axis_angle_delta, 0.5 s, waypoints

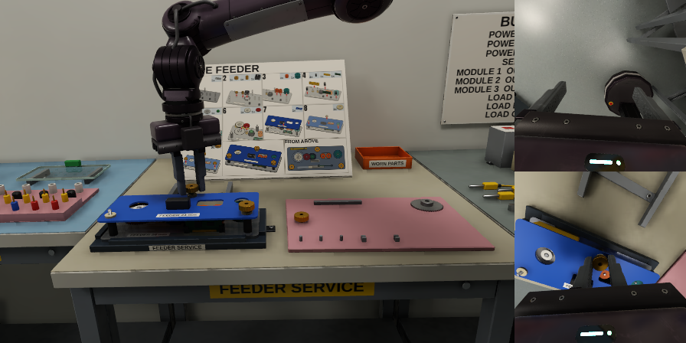R 510 -131 71, 0 -1 -100, -37 -93 0, 25. L 486 356 158, 0 0 -100, 0 -100 0, 110. Base. Camera -14 278 307, 63 -71 -31, -76 -65 -4

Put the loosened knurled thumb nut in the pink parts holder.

right position: 0.0 -0.1 0.0; rotation: 0.01 0.00 1.00 41.6; gripper: 0.0
left position: 0.0 0.0 0.0
base: 0.0 0.0 0.0
